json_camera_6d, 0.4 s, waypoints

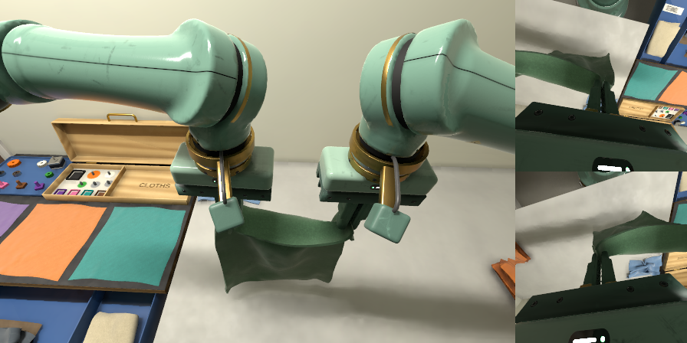R 129 69 350, 1 66 75, -100 -4 5, 4. L -38 65 360, 0 67 74, -100 -6 6, 4. Base. Head 11 43. Camera 1466, 0 -73 -68
{"right": {"position": [0.129, 0.069, 0.350], "rotation": [-0.061, 0.749, -0.659, -0.998, -0.042, 0.046], "gripper": 0.004}, "left": {"position": [-0.038, 0.065, 0.360], "rotation": [-0.084, 0.736, -0.672, -0.996, -0.061, 0.057], "gripper": 0.004}, "base": [0.000, 0.000, 0.000], "head": [0.200, 0.749]}

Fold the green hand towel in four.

{"right": {"position": [0.138, 0.074, 0.340], "rotation": [-0.068, 0.742, -0.667, -0.998, -0.046, 0.051], "gripper": 0.003}, "left": {"position": [-0.029, 0.070, 0.350], "rotation": [-0.068, 0.737, -0.673, -0.998, -0.045, 0.051], "gripper": 0.002}, "base": [0.000, 0.000, 0.000], "head": [0.200, 0.750]}
